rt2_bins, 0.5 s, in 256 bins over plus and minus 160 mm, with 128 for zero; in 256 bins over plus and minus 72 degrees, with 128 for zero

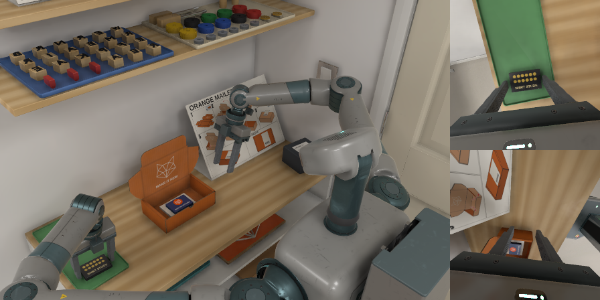R 650 -235 117, 0 28 -96, -100 1 0, 60. L 636 304 26, 18 -2 -98, -7 -100 0, 94. Base. Camera -249 641 1055, 59 -57 -57, -69 -72 2

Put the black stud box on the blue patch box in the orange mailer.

0 128 128 128 128 128 128 136 128 128 126 128 128 128 79 128 128 128
